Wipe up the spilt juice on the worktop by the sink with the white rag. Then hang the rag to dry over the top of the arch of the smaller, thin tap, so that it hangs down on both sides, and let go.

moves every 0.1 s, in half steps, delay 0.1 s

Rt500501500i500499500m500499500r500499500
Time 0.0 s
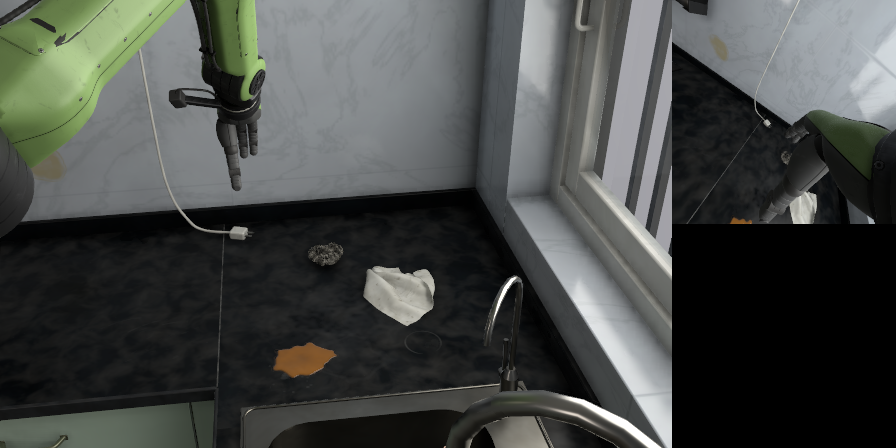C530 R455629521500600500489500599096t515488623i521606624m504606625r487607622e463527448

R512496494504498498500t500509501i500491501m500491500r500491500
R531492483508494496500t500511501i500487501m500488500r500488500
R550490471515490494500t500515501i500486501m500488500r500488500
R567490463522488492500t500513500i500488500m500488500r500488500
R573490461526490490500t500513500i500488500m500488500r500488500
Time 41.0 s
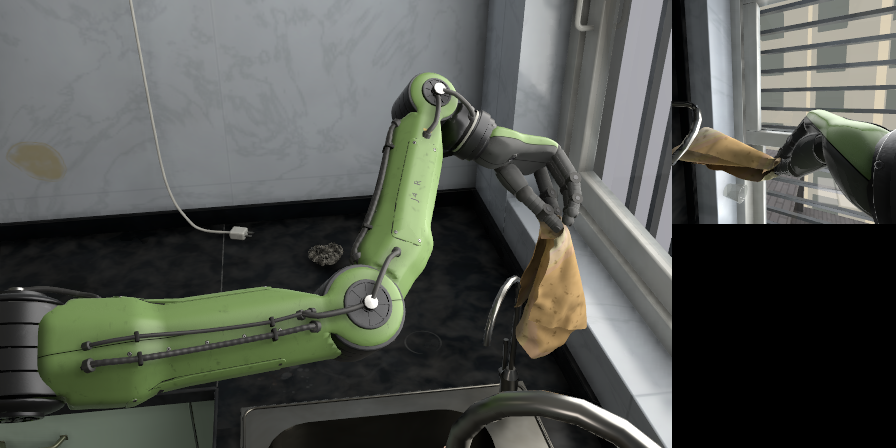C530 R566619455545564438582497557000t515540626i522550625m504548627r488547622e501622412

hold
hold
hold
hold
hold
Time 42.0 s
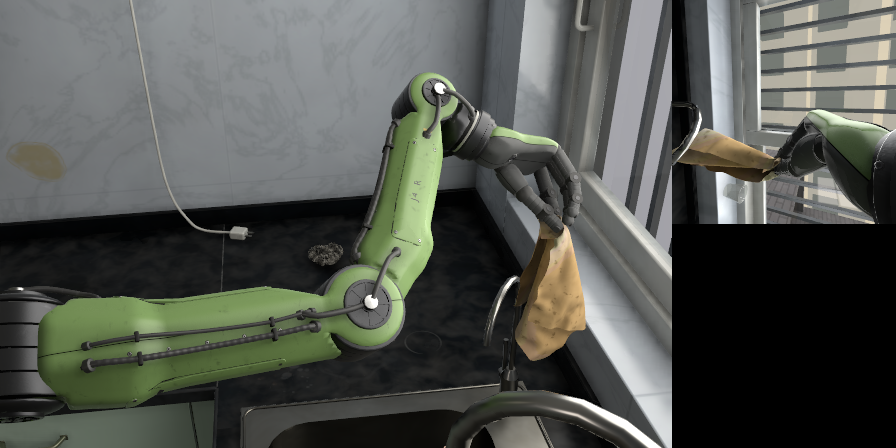C530 R566619455545564438582497557000t515540626i522550625m504548627r488547622e501622412

hold
hold
hold
hold
hold
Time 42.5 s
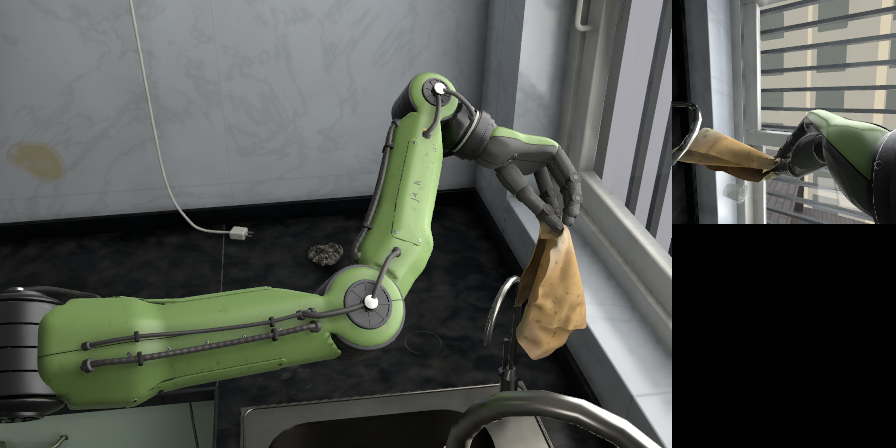C530 R566619455545564438582497557000t515540626i522550625m504548627r488547622e501622412

hold
hold
hold
hold
hold
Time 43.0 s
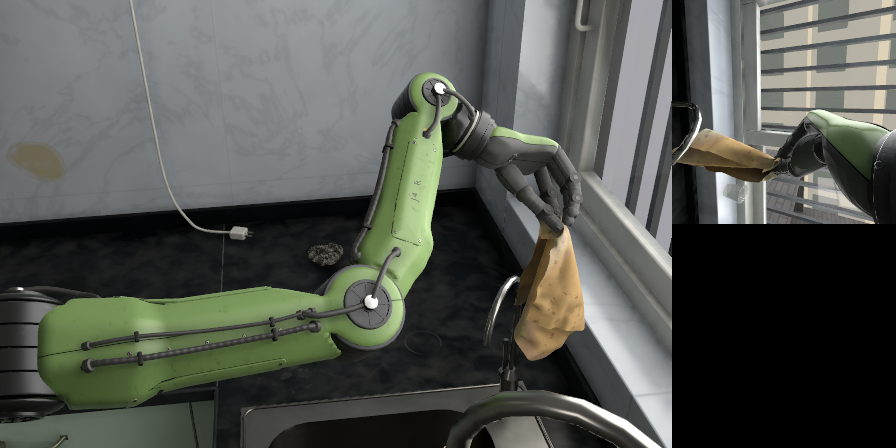C530 R566619455545564438582497557000t515540626i522550625m504548627r488547622e501622412

hold
hold
hold
hold
hold
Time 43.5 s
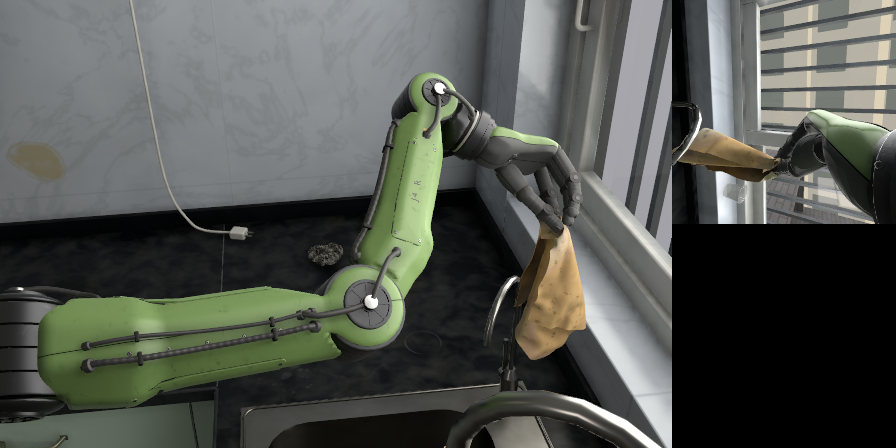C530 R566619455545564438582497557000t515540626i522550625m504548627r488547622e501622412

R485514513
R468532528500498500500
R457538535498496499500
R452534536500494500500
R445528535500490500500
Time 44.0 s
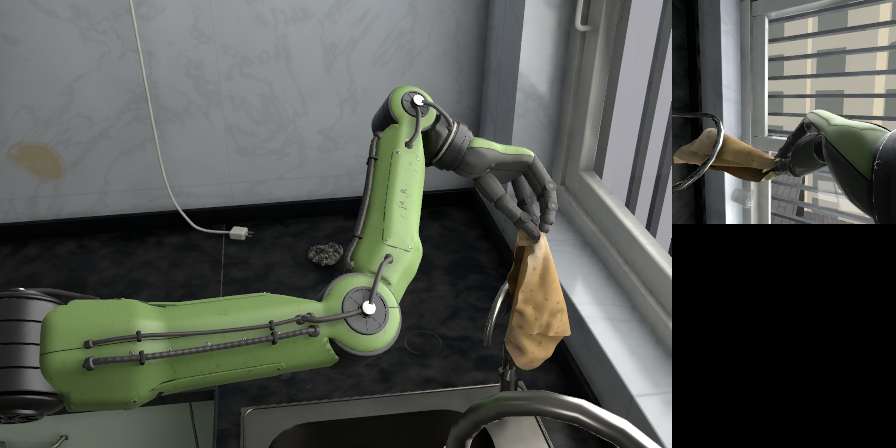C530 R558626462547564440580497559000t515540626i522550625m504548627r488547622e499627414

R442520536500488500500
R441520533500486500500
R443524531500486500500
R450538529502488501500
R459548524502492501500
